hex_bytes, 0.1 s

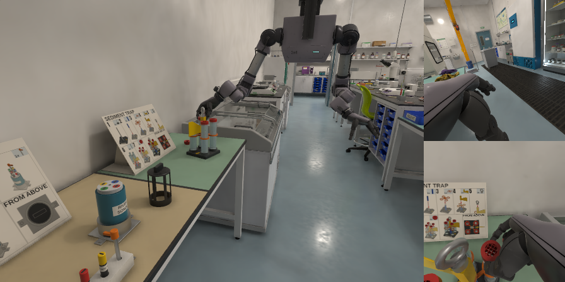R -54 286 1401, -29 85 -44, -76 8 65, 22, tips 14 21 124, 23 72 125, 5 44 70, -11 40 62, -27 38 57. L 785 353 1236, -2 89 -46, -87 21 45, 96, tips 15 12 123, 26 -105 124, 5 -106 125, -16 -106 122, -40 -102 103. Base. Camera 1284, 0 29 96, 100 0 0

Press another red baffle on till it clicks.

8107FC7E3800800800ECC8008008008008008008008017EC7FF8007EC800800800800800800800800800000800800800800800800800800800800800800800800800800800800
